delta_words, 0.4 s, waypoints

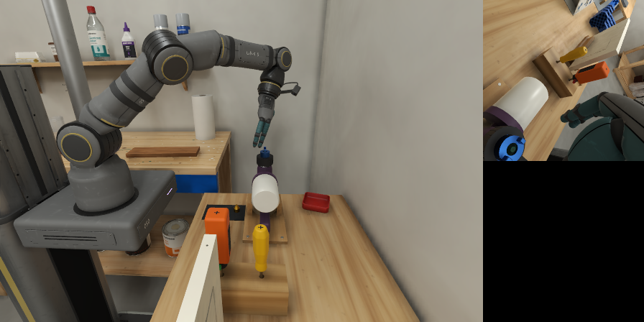R 52 202 673, -21 94 27, -21 22 -95, 78, tips 12 -7 104, 18 82 106, 3 86 105. Base. Camera 486, -1 38 92, 100 2 0

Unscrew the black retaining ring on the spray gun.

R right 13 down 14 away 13 tipnear 14 ccw 7 tipright 13 open 1t500501500i500503499m500500500 B500500500
